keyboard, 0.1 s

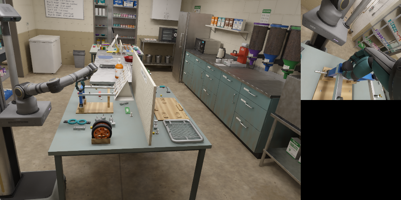R -510 624 1615, 0 100 0, -97 0 26, 27, tips 12 18 104, 18 58 106, 3 57 105. Base. Camera 831, 3 38 92, 100 -8 0

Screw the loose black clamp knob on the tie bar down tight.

> e11 x15
